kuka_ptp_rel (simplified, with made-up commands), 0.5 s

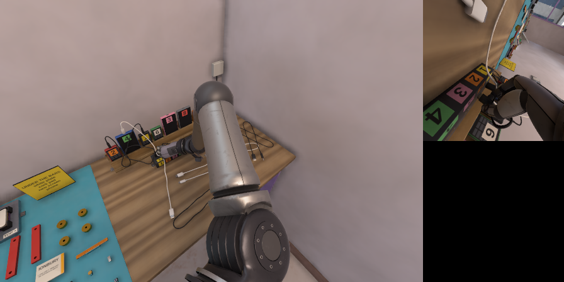R joints 124 48 -21 94 -75 56 -55, 508 -425 910, 80 -37 -47, 42 91 0, 4, tips 13 27 105, 13 51 106, 5 37 62, -8 34 56. Torso joints 819. Base. Head -63 46. Camera 87 -74 1492, 31 -61 -72, -89 -45 0

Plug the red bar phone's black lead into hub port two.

GRIP(0.0)
SET_thumb({thumb_x 3.4, thumb_y 22.8, thumb_z -12.8})
SET_index({index_x 5.4, index_y -21.3, index_z -13.7})
SET_middle({middle_x 0.0, middle_y 0.2, middle_z -4.3})
SET_ring({ring_x 0.0, ring_y 0.1, ring_z -4.5})
